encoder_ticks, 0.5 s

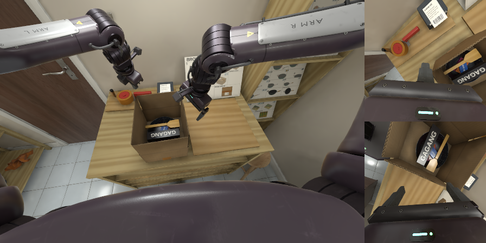R joints 126 32 -117 117 -60 13 49, 463 -77 1085, 20 14 -97, 79 56 24, 110. L joints 112 29 -112 82 -72 3 101, 630 174 1086, 32 5 -94, -61 -75 -25, 0. Torso joints 792. Base. Head -6 56. Camera 127 -10 1490, 55 -6 -83, -10 -99 0
3477,2414,711,3375,1364,2194,2602,110,3317,2383,777,2979,1228,2085,3202,0,792,0,0,2048,1981,2685

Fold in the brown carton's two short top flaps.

3476,2414,710,3372,1364,2194,2600,110,3316,2379,777,2975,1229,2086,3201,0,792,-16,128,1899,1979,2685
